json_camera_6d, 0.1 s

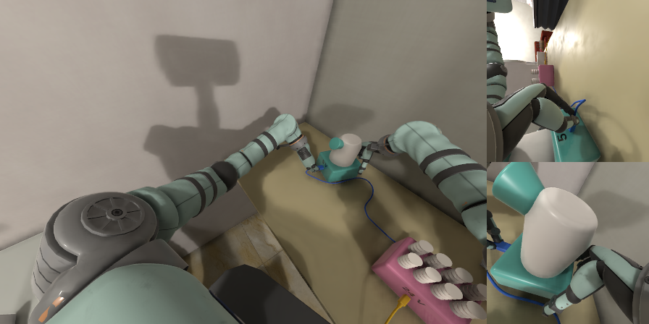R 411 2 595, -14 74 66, 15 -64 75, 62, tips 13 -9 104, 10 94 101, 6 37 62. L 275 25 624, 67 41 62, -16 -73 66, 0, tips 13 -30 104, 14 -43 105, 6 -38 53. Base. Head 35 42. Camera 1348, -8 -66 -75
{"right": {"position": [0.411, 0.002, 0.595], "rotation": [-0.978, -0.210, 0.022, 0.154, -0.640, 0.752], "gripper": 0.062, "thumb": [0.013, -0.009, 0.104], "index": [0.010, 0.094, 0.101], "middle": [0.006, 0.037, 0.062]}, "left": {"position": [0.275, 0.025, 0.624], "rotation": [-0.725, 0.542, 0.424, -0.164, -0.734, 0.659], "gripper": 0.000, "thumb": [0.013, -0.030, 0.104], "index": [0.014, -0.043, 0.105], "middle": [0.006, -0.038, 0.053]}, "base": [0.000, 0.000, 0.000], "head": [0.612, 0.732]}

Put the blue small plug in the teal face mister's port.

{"right": {"position": [0.402, 0.006, 0.596], "rotation": [-0.982, -0.191, 0.003, 0.126, -0.639, 0.759], "gripper": 0.047, "thumb": [0.013, -0.009, 0.104], "index": [0.020, 0.076, 0.108], "middle": [0.006, 0.037, 0.061]}, "left": {"position": [0.282, 0.022, 0.623], "rotation": [-0.717, 0.557, 0.419, -0.182, -0.729, 0.660], "gripper": 0.000, "thumb": [0.016, -0.053, 0.094], "index": [0.018, -0.022, 0.093], "middle": [0.006, -0.038, 0.053]}, "base": [0.000, 0.000, 0.000], "head": [0.611, 0.733]}
